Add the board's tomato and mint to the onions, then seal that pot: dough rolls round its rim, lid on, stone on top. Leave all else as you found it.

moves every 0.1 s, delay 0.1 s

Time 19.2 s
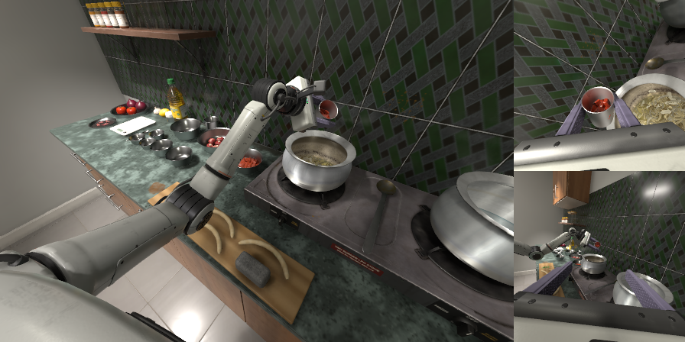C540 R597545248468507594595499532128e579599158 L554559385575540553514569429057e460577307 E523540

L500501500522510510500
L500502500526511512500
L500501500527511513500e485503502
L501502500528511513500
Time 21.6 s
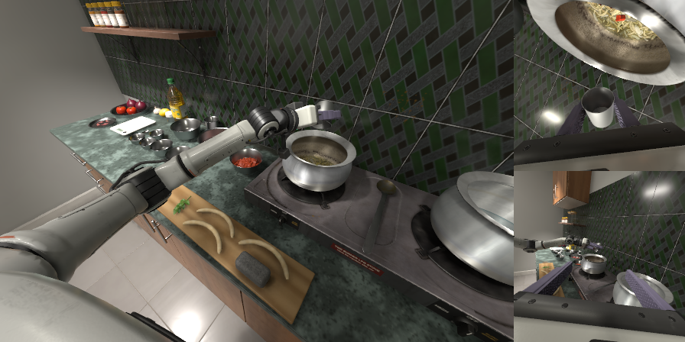C540 R597545248468507594595499532128e580599158 L555561385580519556443554563057e437571314 E523540

L500500500485497490500
L500500500480496486500
L500500500476494484500e513515491
L500500500472493484500
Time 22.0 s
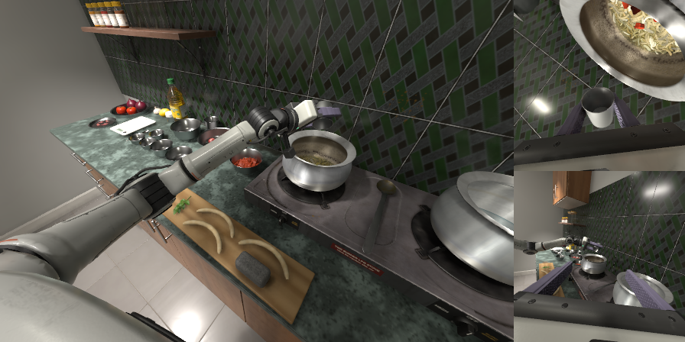C540 R597545248468507594595499532128e580599158 L554561385581519556451574545057e439574312 E523540

L500499500470492485500
L500498500469491485500
L500498500470491486500
L499498500473492487500
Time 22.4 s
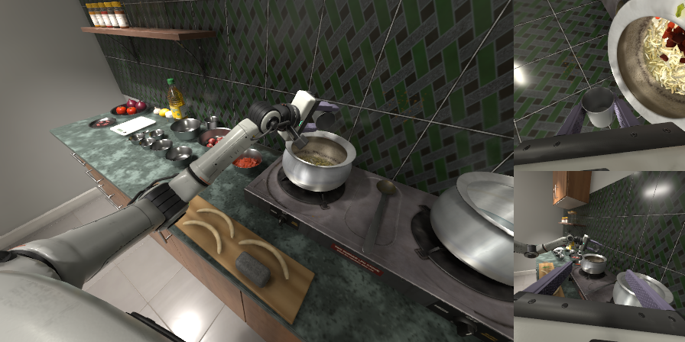C540 R597545248468507594595499532128e579599158 L555561385579525555469595501057e447579309 E523540

L499497500476492489500
L500498499481493491500
L500498499486494493500
L495499500492496496500
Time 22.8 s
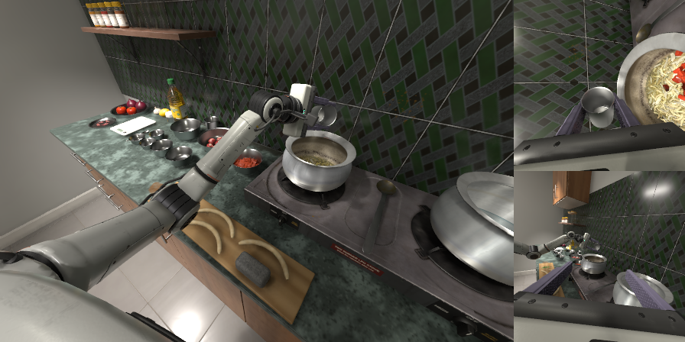C540 R597545248468507594595499532128e579599158 L554560385578532554487592463057e453578308 E523540

L489497499496498498500
L478497499497499499500e488506499
L468497498497499499500e482509498
L455499497495495497500
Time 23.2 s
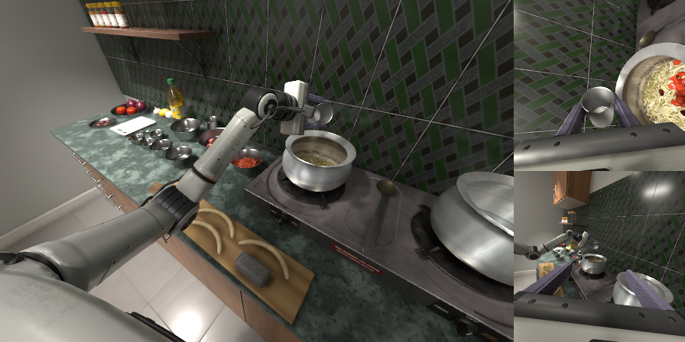C540 R597545248468507594595500532128e579599158 L549559385577534554493589454057e451580308 E523540

L444502496491492495500
L438507496489490494500
L436511496487488493500e466518484
L437514496487487492500e469519480
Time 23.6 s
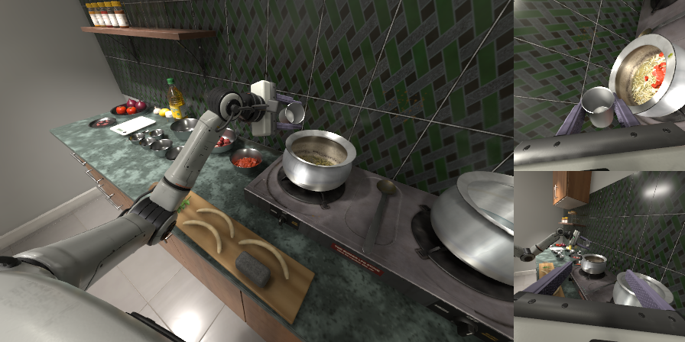C540 R597545248468507594595499532128e580599158 L526560383573536558505583444057e437586305 E523540

L437517496487487492500e470518478
L437520496487486491500e471517475
L438522497486485491500e473516473
L439523497487485490500e477515471
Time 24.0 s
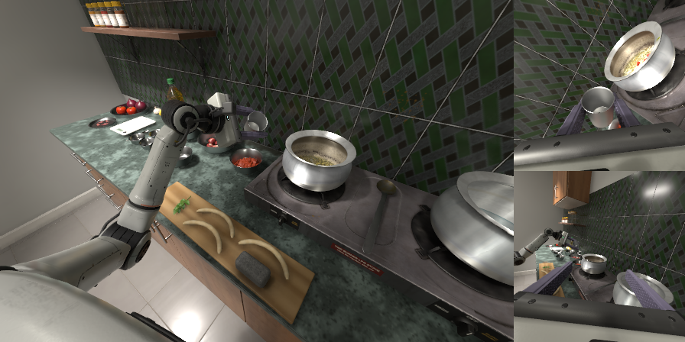C540 R597545248468507594595499532128e580599158 L498567381566539565527568432057e423595294 E523540

L440525496487485490500e480516469
L439528496487485490500e483515468
L440529496488485489500e487514467
L441531496488485489500e491513467
